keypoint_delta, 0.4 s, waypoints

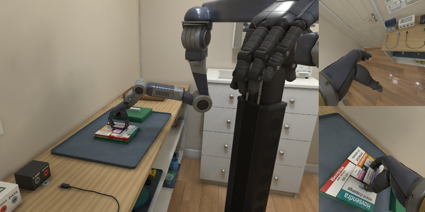R -203 495 1095, 0 100 1, -96 0 28, 55, tips 15 9 124, 24 79 125, 6 79 126, -10 43 56, -22 41 51. L 168 82 362, 0 100 0, 88 0 47, 96, tips 15 12 123, 21 -106 124, 4 -106 125, -13 -107 122, -28 -104 102. Base. Camera 542, 0 33 94, 100 0 0

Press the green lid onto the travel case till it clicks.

R506458533503500475497500522t500496500i500508500m500509500r500497505l500497504 L500500500500500500500500500 B500500500
